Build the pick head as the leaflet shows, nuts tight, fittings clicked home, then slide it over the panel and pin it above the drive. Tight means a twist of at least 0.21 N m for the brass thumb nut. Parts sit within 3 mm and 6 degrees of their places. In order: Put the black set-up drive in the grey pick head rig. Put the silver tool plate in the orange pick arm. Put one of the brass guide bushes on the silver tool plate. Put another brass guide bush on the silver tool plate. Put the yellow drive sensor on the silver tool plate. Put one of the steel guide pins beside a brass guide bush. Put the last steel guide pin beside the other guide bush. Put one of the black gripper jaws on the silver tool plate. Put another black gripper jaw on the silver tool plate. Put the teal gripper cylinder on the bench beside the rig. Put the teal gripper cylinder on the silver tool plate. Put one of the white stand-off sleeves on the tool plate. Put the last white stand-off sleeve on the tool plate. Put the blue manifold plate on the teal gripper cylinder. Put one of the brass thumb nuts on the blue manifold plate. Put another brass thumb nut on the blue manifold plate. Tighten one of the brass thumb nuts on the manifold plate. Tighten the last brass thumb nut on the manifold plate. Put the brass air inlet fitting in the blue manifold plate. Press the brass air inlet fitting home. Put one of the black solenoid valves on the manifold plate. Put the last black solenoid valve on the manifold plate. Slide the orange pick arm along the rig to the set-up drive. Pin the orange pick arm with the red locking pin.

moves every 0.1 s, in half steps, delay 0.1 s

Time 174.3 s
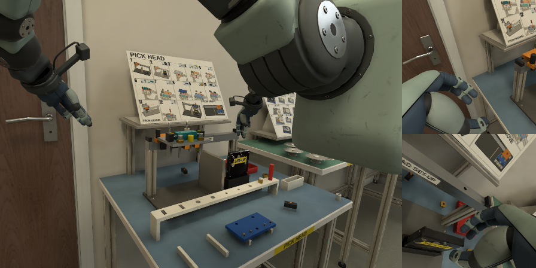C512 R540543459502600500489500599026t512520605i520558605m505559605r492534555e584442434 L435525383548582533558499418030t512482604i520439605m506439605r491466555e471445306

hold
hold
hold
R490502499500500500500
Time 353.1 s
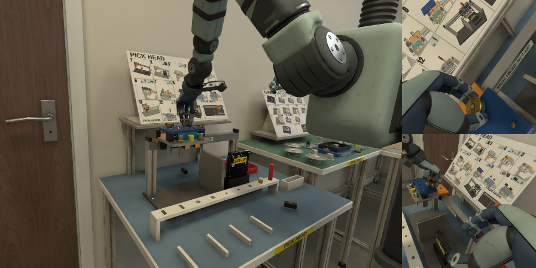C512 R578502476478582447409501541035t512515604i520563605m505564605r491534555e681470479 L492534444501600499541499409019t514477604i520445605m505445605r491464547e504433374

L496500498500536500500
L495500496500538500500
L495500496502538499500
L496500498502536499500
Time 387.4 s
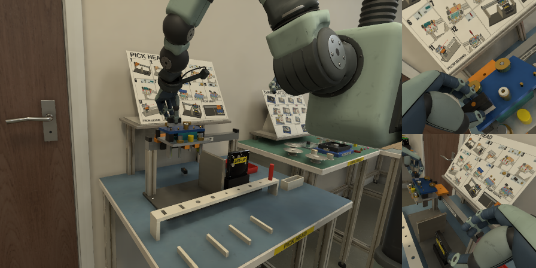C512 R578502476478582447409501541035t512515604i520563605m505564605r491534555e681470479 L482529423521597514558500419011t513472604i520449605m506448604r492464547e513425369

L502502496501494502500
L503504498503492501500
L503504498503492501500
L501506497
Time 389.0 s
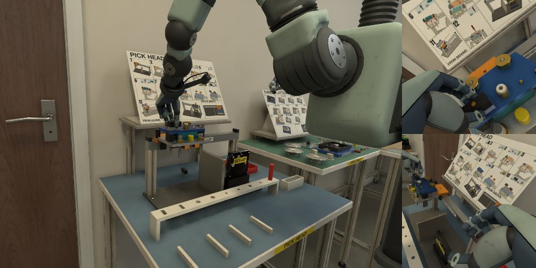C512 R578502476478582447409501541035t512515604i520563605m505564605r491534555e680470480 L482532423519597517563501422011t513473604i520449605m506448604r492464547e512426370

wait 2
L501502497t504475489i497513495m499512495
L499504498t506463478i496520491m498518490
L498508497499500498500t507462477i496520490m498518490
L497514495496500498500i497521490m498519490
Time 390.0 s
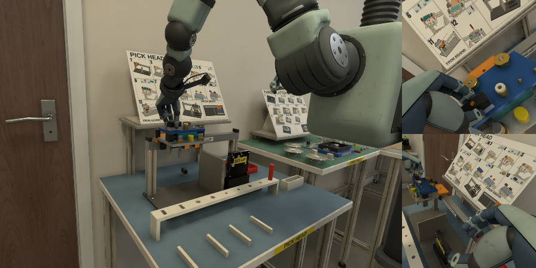C512 R579502476477582447409501541035t512515604i520563605m505564605r491534555e680470480 L482533423520597516562500422009t514471604i518449605m504449604r492464547e510427371

hold
hold
L498520492
L499510494499498498500
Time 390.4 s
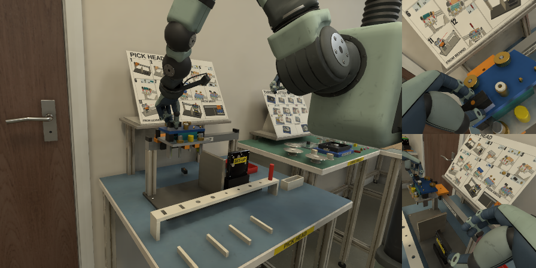C512 R579502476478582447409501541035t512515604i520563605m505564605r491534555e680470480 L482533423520597515562500422009t515471604i518450605m508449604r492464547e510427372

L500504496502498499500
L501498497503498501500
L502496499
hold
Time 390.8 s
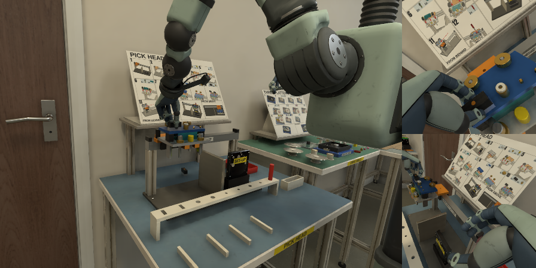C512 R578502476478582447409501541035t512515604i520563605m505564605r491534555e680470480 L482532423520597517563500422009t514471604i518450605m508449604r492464547e511427371

hold
Lt504469484i499516493m497514493
Lt501489496i500506498m499505498
Lt500501500i500499500m501500500
Lm501500500
Li499499500m500499500
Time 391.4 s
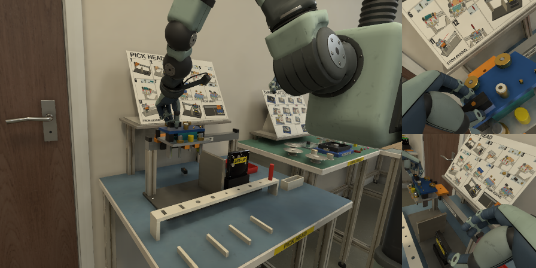C512 R578502476478582447409501541035t512515604i520563605m505564605r491534555e680470479 L482532423520597517563500422012t514474604i518448605m508448604r492464547e511426371

Lt500500499i499499500
L501498497t500502500i499497500m500497500
Lt500506500i500495500m500495500r500501502
Li501496500m499496500r500501504
Lt500503500r500500505
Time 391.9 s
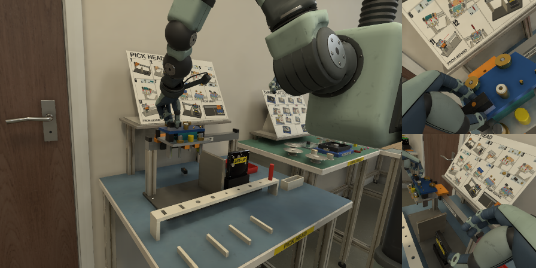C512 R578502476478582447409501541035t512515604i520563605m505564605r491534555e680470479 L482532423520597517563501423018t513476604i518446605m507445604r492464547e511426371

L501496497t499500500i501499500m499499501r500501505
L501482497i501499500r500501504
L502466499502502499500i501499500r500501503e527484503
L503466505502508496500m499500500e522490510
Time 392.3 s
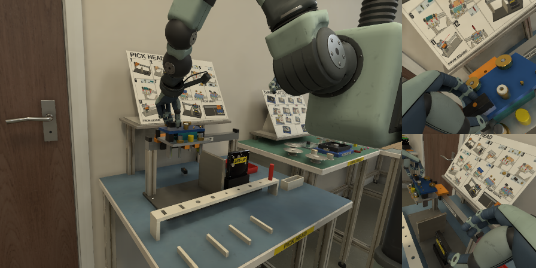C512 R578502476478582447409501541035t512515604i520563605m505564605r491534555e681470479 L482531423520597517563501423023t513479604i519443605m506442605r492466553e513426370

L504474511505518493500r500500501e499502503
L507486517509530483500e467518487
L505490513512540477500
L509482492511546475500
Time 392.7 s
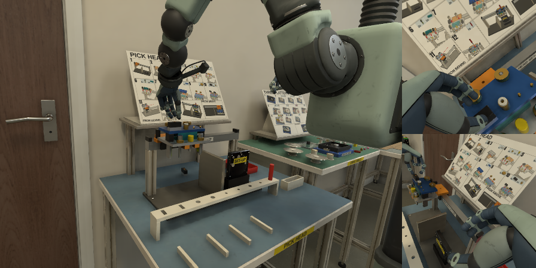C512 R578502476478582447409501541035t512515604i520563605m505564605r491534555e680470479 L483525426527595517553500415023t512479604i519442605m505442605r492466555e513425370

L516466472510546473500
L527444459509540476500e489506474
L538430457507534480500e511492498
L540430465503526485500e524482514
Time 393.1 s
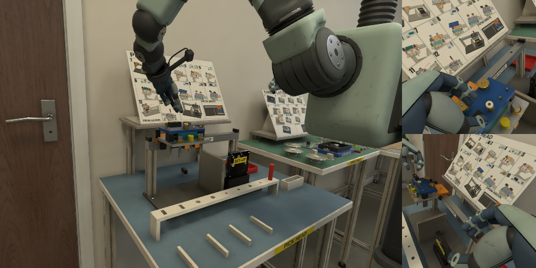C512 R577502476478582447409501541035t512515604i520563605m505564605r491534555e681470479 L487518422549586512525500403023t512479604i519442605m505442605r492466555e506430362

L535442477501518490500e525484515
L526458485499510494500e521488513
L517474490500506496500e514492508
L508486493e505496504
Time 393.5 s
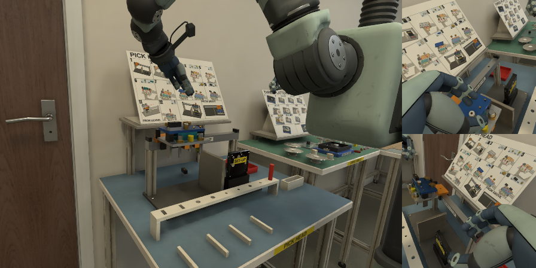C512 R578502476478582447409501541035t512515604i520563605m505564605r491534555e680470479 L494506417556582506511500401023t512479604i519442605m505442605r492466555e511426364

hold
hold
hold
hold
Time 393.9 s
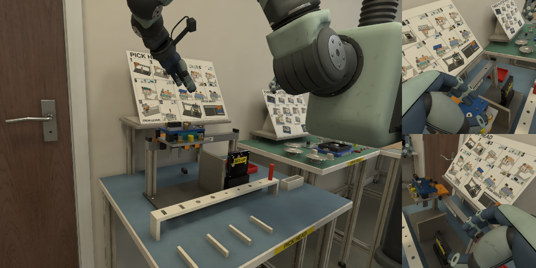C512 R578502476478582447409501541035t512515604i520563605m505564605r491534555e680470479 L495504416557582505509500400023t512479604i519442605m505442605r492466555e512425365

hold
L503500498
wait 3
B502500505
B508501518
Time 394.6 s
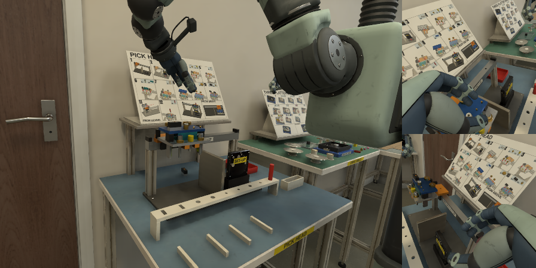C512 R578502476478582447409501541035t512515604i520563605m505564605r491534555e680470480 L495504416557582505509500400023t512479604i519442605m505442605r492466555e512425365

B517503535
B525505551
B529506562
B530506565
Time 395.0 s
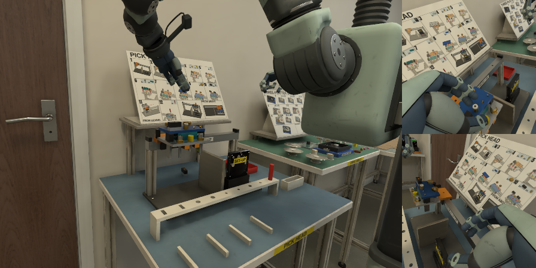C512 R562502478484582445405501530035t512515604i520563605m505564605r491534555e659470495 L487504409556582512521500402023t512479604i519442605m505442605r492466555e508425359

B528505560
B523504549
B515503532
B506502514
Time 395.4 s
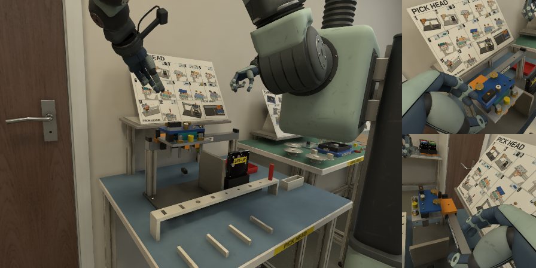C512 R537502477493582443401502514035t512515604i520563605m505564605r491534555e634470509 L473505397554582521536500407023t512479604i519442605m505442605r492466555e505425352

hold
hold
hold
hold
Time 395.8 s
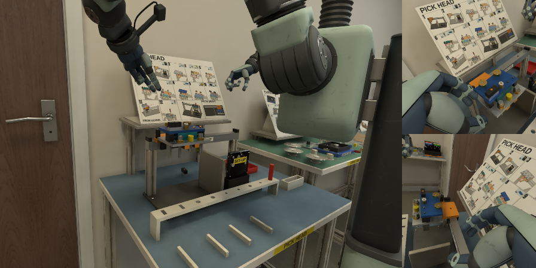C512 R536502476493582443401501513035t512515604i520563605m505564605r491534555e634470509 L474504396553582521537500407023t512479604i519442605m505442605r492466555e505425352

hold
hold
hold
hold
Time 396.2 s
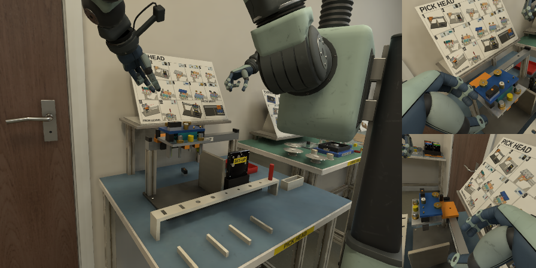C512 R536502477494582443401501513035t512515604i520563605m505564605r491534555e633470509 L473504396554582521537500407023t512479604i519442605m505442605r492466555e504425352

hold
hold
R500504500 L500504500
R501512497e498512501 L502512499e498514501
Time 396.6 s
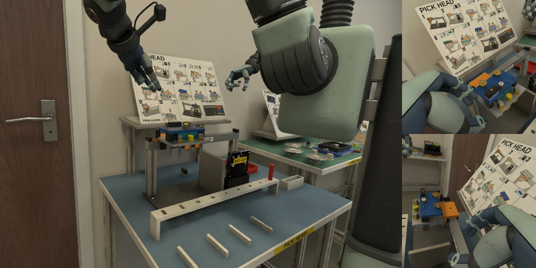C512 R536502477493582443401501513035t512515604i520563605m505564605r491534555e633470509 L474504396554582521537500407023t512479604i519442605m505442605r492466555e504425352

R501524497e498526501 L501526497e500528500
R503538498e498538501 L502538496e499542498
R502546499e498544501 L502548499e496546500
R502554499e498548501 L502554499e493548504
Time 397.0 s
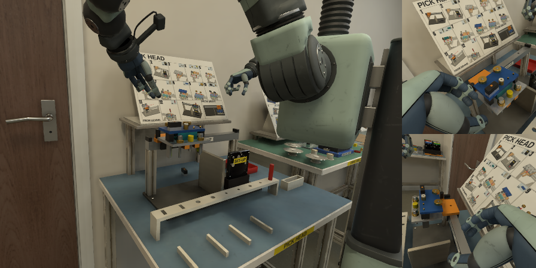C512 R536507477494582443401501513035t512515604i520563605m505564605r491534555e633475509 L473510396554582521537500407023t512479604i519442605m505442605r492466555e504430352

R502550499e498546501 L502548499e495546503
R502542499e498542501 L501542497e498544501
R501540497e498540501 L503540498e498544501
R502540496e498542501 L502542496e498544501
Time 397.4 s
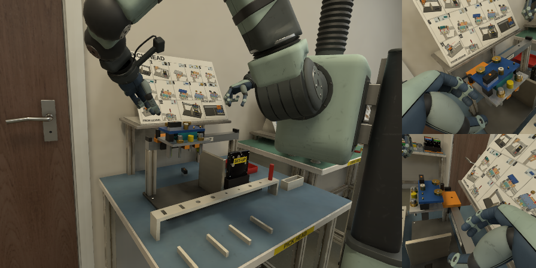C512 R536518477494582443401501513035t512515604i520563605m505564605r491534555e634485509 L473520396554582521537500407023t512479604i519442605m505442605r492466555e503440352

R502542499e498542501 L502542499e498544501
R502542499e498542501 L502542499e498544501
R502540499e498540501 L502540499e498544501
R501542497e498542501 L501542497e498544501
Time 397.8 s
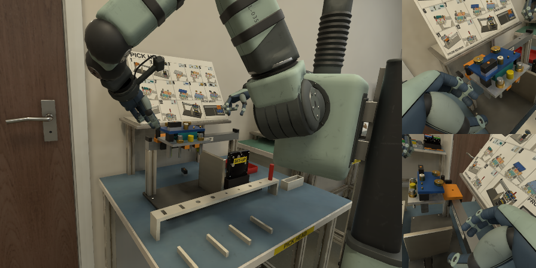C512 R536527477494582443401501513035t512515604i520563605m505564605r491534555e633494509 L474529396554582521537500407023t512479604i519442605m505442605r492466555e503449352

R502540499e498542501 L501540497e499544498
R502540499e498542501 L502540499e499544498
R502540499e498540501 L502540499e498544501
R501536497e497538499 L502536499e500542500
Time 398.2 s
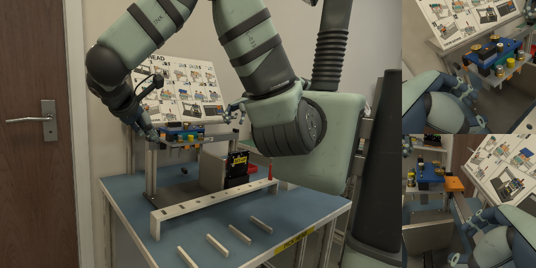C512 R536536477494582443401501513035t512515604i520563605m505564605r491534555e633503509 L473538396554582521537500407023t512479604i519442605m505442605r492466555e503458352

R501526497e497534499 L502526499e505536497
L502512499e503522498
hold
hold
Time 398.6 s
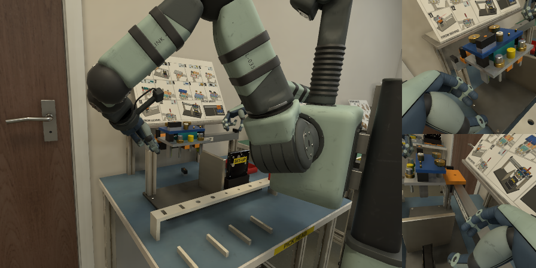C512 R536541477494582443401501513035t512515604i520563605m505564605r491534555e633509509 L473544396554582521537500407023t512479604i519442605m505442605r492466555e504465352

hold
R502502499
Rt500501500i500499500
R512494505506500503500t500504500i500496500m500496500
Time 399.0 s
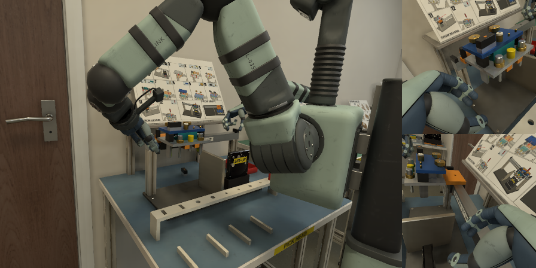C512 R536541477494582443401501513035t512515604i520563605m505564605r491534555e633509509 L473543396554582521537500407023t512479604i519442605m505442605r492466555e504465352

R523486512517500509500t500503500i500499500m500499500
R541480531525500515500t500500501
R555480551532498519500t500501500i500499500m500498500
R557486571537498520500t500503500i500498500m500498500
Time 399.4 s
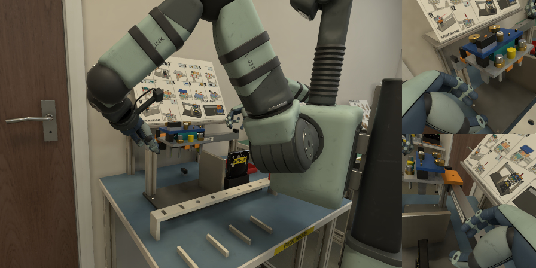C512 R540539480488587452401494513031t513518604i520561605m505562605r491534555e638512508 L473544396554582521537500407023t512479604i519442605m505442605r492466555e504465352

R551494584543500521500t500501500i501500500m500500501
R536506590545498525500t500501500i501500500m500500501
R522520589544494528500i500499500m500499500
R508544581543490530500 L501500497
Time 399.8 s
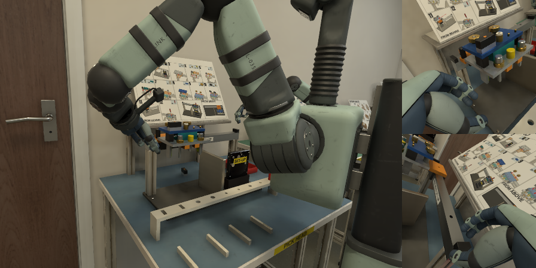C512 R550538498473594478404474508029t513519605i520561605m505561606r491534555e648525504 L474543396554582521537500407023t512479604i519442605m505442605r492466555e504465352

R499562570543488530500
R496580553539490528500
R496592537534490526500
R501598518525492520500
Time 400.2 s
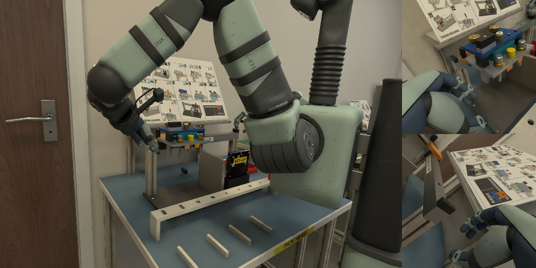C512 R549552515452588504413453488028t513519605i520559605m505560605r491534555e656543496 L474544396554582521537500407023t512479604i519442605m505442605r492466555e504465352

R507598505516496512500
R511586496
R511572491
R507550492
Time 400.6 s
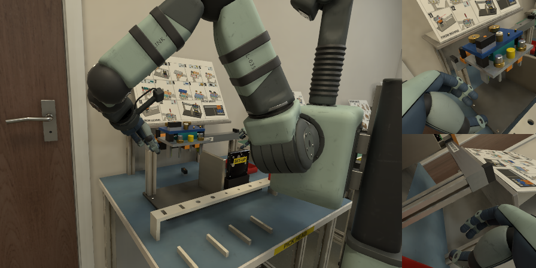C512 R550571517445583511417448480028t513519605i520559605m505560605r491534555e660551490 L474544396554582521537500407023t512479604i519442605m505442605r492466555e504465352

R501532495
R501514497
hold
hold
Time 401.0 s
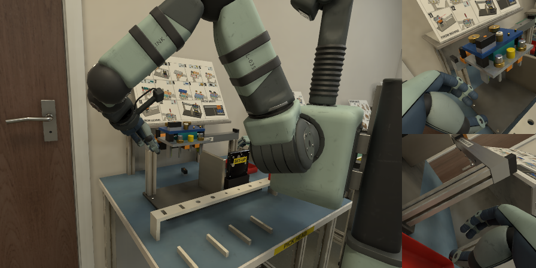C512 R550578516445583511417448480028t513519605i520559605m505560605r491534555e660551489 L473544396554582521537500407023t512479604i519442605m505442605r492466555e504465352

R501498497
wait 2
R499498498
hold
R499498498
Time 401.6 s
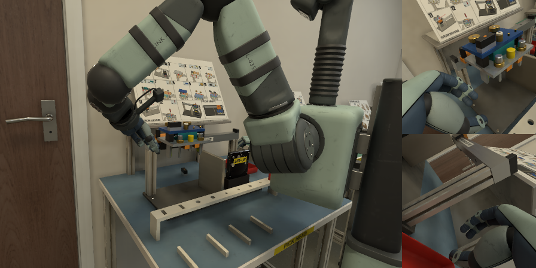C512 R550577516446583511417448480028t513519605i520559605m505560605r491534555e660551489 L474544396554582521537500407023t512479604i519442605m505442605r492466555e504465352

hold
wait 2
Re501492502
R502498499e505478504
Re507466508
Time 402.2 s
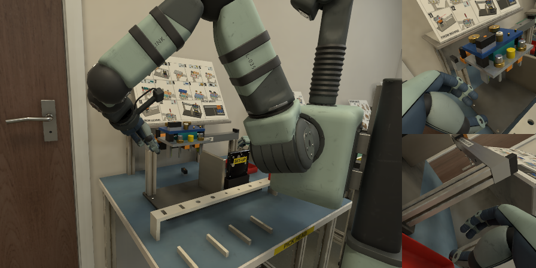C512 R550577516445583511417448480028t513519605i520559605m505560605r491534555e660549490 L474543396554582521537500407023t512479604i519442605m505442605r492466555e504464352

Re507466508
hold
R502498499
hold
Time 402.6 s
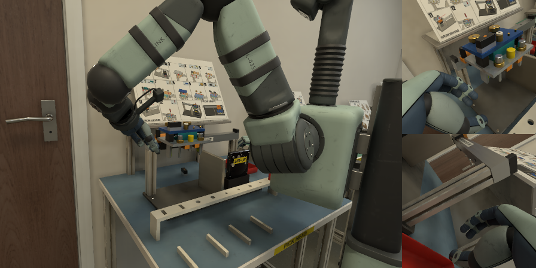C512 R550577516445583510417448480028t513519605i520559605m505560605r491534555e661545491 L474544396554582521537500407023t512479604i519442605m505442605r492466555e504465352

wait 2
R485502506496502500500
R467506515488502500500
R447510520478502499500
R435512515472502496500
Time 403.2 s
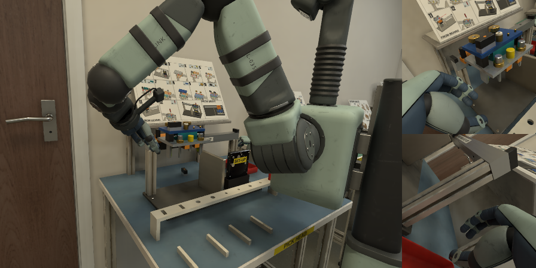C512 R547578517445583508417447483027t513519605i520559605m505560605r491534555e658543494 L474543396554582521537500407023t512479604i519442605m505442605r492466555e504465352

R429510509472500496500
R430508504474498495500
R431510496475496494500e393436551
R430512492477492493500e393460539
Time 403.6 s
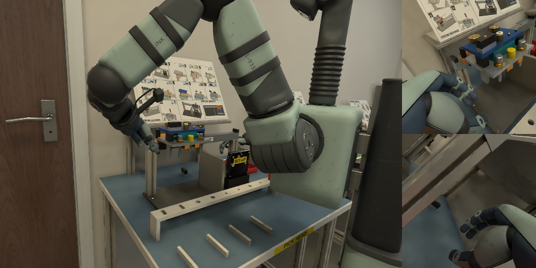C512 R533581520449585490415448493027t513519605i520559605m505560605r491534555e641526509 L473544396554582521537500407023t512479604i519442605m505442605r492466555e504465352

R428514488480490493500e397480530
R428514488484490493500e404494521
R429516486486488492500
R430516483488486491500
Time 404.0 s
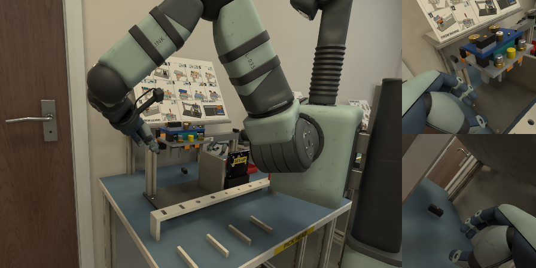C512 R518584517455586474412453495027t513519605i520559605m505560605r491534555e620520515 L473544396554582521537500407023t512479604i519442605m505442605r492466555e504465352

R432516479489484490500
R433518477492484491500
R434516471492482491500
R437512467494480490500
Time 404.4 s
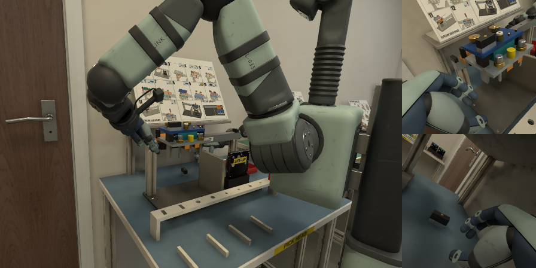C512 R501588512467586461410459487027t513519605i520559605m505560605r491534555e596523516 L473544396554582521537500407023t512479604i519442605m505442605r492466555e504465352

R443506462497480490500
R454502460498482492500
R468500465499486494500
R481498476501490497500
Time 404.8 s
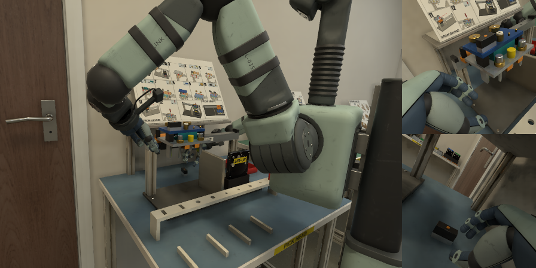C512 R491590505477587455409464477027t513519605i520559605m505560605r491534555e584525513 L473544396554582521537500407023t512479604i519442605m505442605r492466555e504465352

R493498488
R500498496500498500500
hold
hold
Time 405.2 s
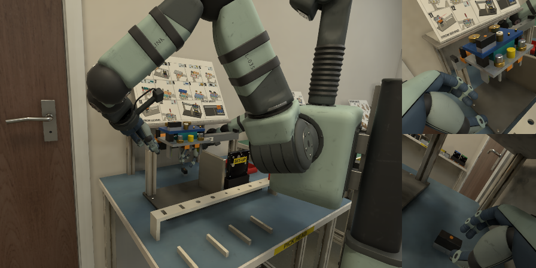C512 R489590501481587454410466473027t513519605i520559605m505560605r491534555e580526512 L473544396554582521537500407023t512479604i519442605m505442605r492466555e504465352

hold
hold
hold
R503500501
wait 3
R499504491
R494512482500498500500
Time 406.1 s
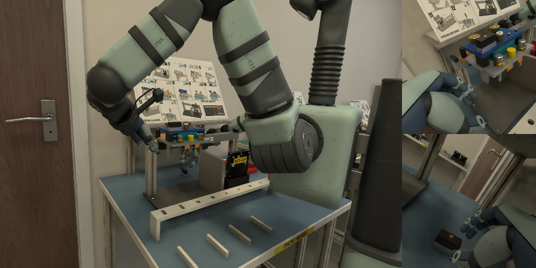C512 R489590502481587454410466473027t513519605i520559605m505560605r491534555e580526512 L473544396554582521537500407023t512479604i519442605m505442605r492466555e504465352

R494520478
R494524482
R496522486
R498514489
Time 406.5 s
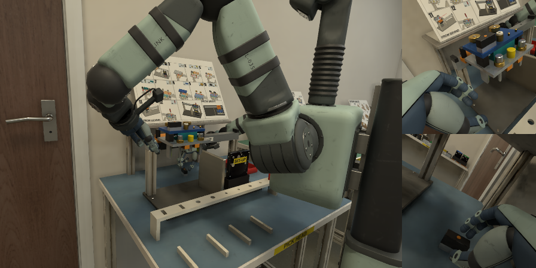C512 R487594498482587454410466472027t513519605i520559605m505560605r491534555e578528511 L473544396554582521537500407023t512479604i519442605m505442605r492466555e504465352

hold
hold
R502500499
hold
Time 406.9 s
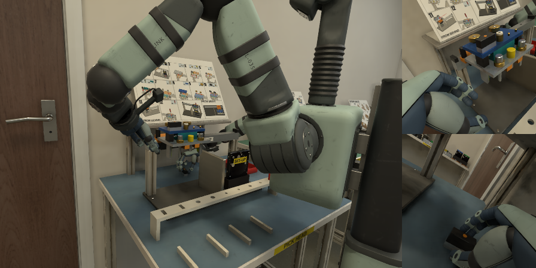C512 R487596497481587454410466472027t513519605i520559605m505560605r491534555e577529511 L473544396554582521537500407023t512479604i519442605m505442605r492466555e504465352

Rt500502500i500499500m500498500
Rt500505500i500495500m500495500
Rm500492500
Rt500505500i500495500m500495500
Rt500504500i500495500m500495500
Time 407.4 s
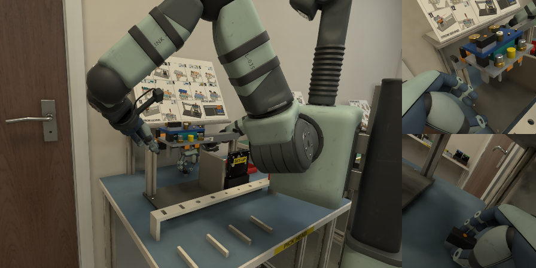C512 R487596497481587454410466472019t513524605i520555605m505554605r491534555e577529511 L473544396554582521537500407023t512479604i519442605m505442605r492466555e504465352

Rt500504500i500495500m500496500
Rt500503499i500499499m500498499
Rt501509497i499497499m500496498r500500499
Rt501516494i499494497m499494496r500500497
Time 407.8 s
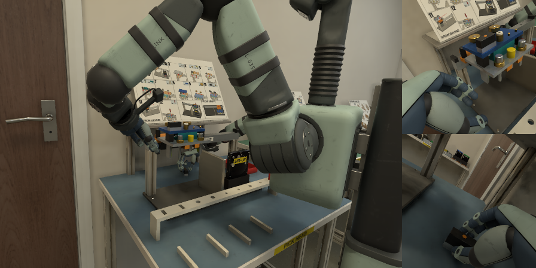C512 R487596497481587454410466472014t513525605i520552605m505552605r491534555e577529511 L473544396554582521537500407023t512479604i519442605m505442605r492466555e504465352

Rt501516494i499493498m499493497
Rt501516495i499492498m499492497
Rr500500498
R503494501r500500498
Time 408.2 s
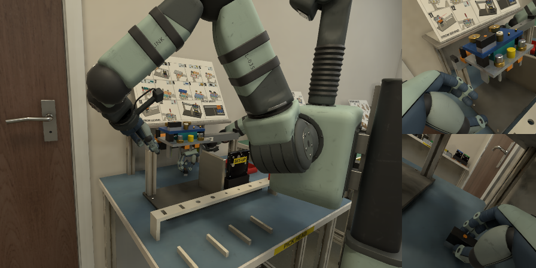C512 R487596497482587454410466472012t513527604i520552605m505552605r491534552e577529511 L473544396554582521537500407023t512479604i519442605m505442605r492466555e504465352

R505482504r500500498
R506468510
R512464521498502501500r500501498
R519470528498504501500
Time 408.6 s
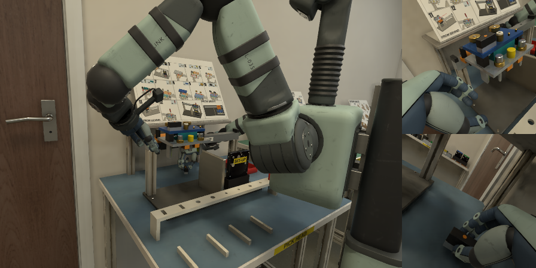C512 R487592499481587454410466472012t513527604i520552605m505551605r491534550e579526511 L473544396554582521537500407023t512479604i519442605m505442605r492466555e504465352

R521484527499506503500
R517494520500508504500m500493497r500501498
R510500508
R505498501
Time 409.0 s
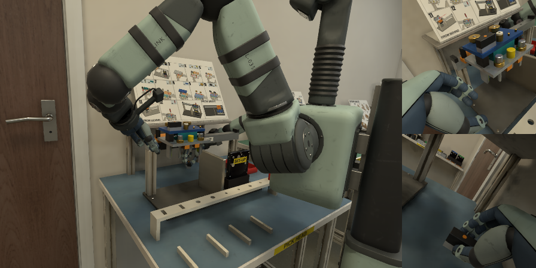C512 R491589503478586454410464476012t513527604i520552605m505551605r491535548e583525513 L473544396554582521537500407023t512479604i519442605m505442605r492466555e504465352

hold
R502498499
R504498502
R519496512501506502500
R537494524503514505500
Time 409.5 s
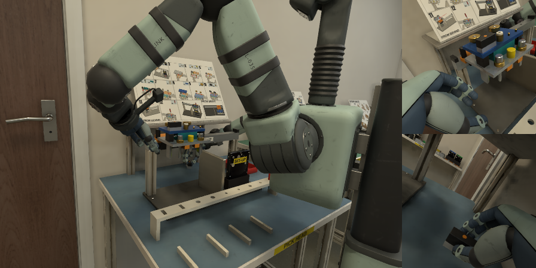C512 R491589504477586454410464476012t513527604i520552605m505551605r491536547e584525513 L473544396554582521537500407023t512479604i519442605m505442605r492466555e504465352

R556490532503520510500
R569486534506522510500e588490516
R574480531509520511500e595490512
R575478526509518511500e594486503
